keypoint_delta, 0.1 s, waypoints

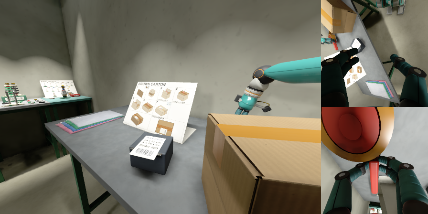R 355 204 514, -20 94 27, -54 12 -83, 16, tips 0 -18 145, 12 16 145, -12 15 146. L -330 -58 99, 47 87 18, -81 50 -31, 74, tips 0 46 146, 12 -45 146, -12 -45 146. Base. Head -21 14. Camera 281, 0 24 97, 100 0 0

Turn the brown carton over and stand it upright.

R473522504491513443511503464t500522489i500482492m500484494 L499500499497502499504497503t500500500i500500500m500500500 B500500500 E503502
